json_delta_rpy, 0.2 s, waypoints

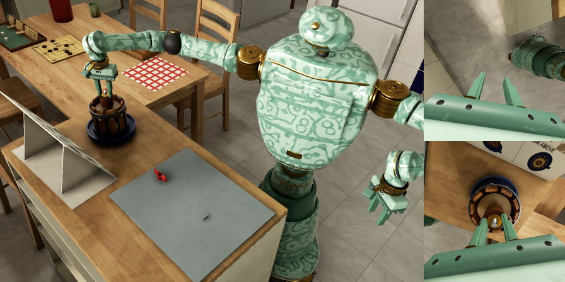R 289 -742 195, 0 0 -100, 31 -95 0, 30. L 382 301 149, 1 -1 -100, -81 -59 0, 40. Base. Camera 1224 116 1033, -69 -29 -66, -42 91 4

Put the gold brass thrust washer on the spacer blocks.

{"right": {"position": {"x": 0.2, "y": 0.2, "z": -0.3}, "rotation": {"roll": 0.1, "pitch": 0.4, "yaw": 0.2}, "grip": 0.40}, "left": {"position": {"x": 0.1, "y": 0.2, "z": -0.6}, "rotation": {"roll": -0.3, "pitch": -0.3, "yaw": 0.0}}, "base": {"forward": -0.1, "left": 0.5, "turn_left": 0.0}}
